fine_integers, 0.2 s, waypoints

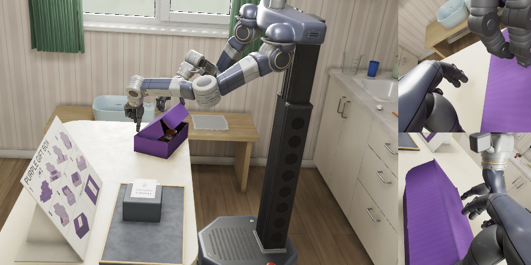R 419 -21 992, 5 16 -99, 90 42 11, 89, tips 18 -10 123, 24 94 126, 6 94 125, -10 40 66, -22 39 60. L 555 -5 920, -7 3 -100, -11 99 4, 86, tips 2 8 122, 24 -93 125, 6 -93 125, -10 -40 66, -21 -39 59. Base. Camera 637 1798 1747, -17 -89 -43, -99 15 7
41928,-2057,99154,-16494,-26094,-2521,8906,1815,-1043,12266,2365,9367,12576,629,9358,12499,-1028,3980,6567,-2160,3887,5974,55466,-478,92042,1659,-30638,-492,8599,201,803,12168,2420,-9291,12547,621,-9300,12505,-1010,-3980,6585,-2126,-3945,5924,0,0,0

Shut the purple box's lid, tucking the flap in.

43677,-1299,97586,-15378,-27753,-3870,6547,1515,1357,12466,2369,9346,12584,624,9282,12564,-1036,3978,6572,-2136,3888,5983,54706,-565,90377,1860,-30354,185,6854,2701,-1097,12468,2480,-9244,12546,618,-9317,12506,-1016,-3973,6582,-2182,-3962,5872,-1,-8,-6
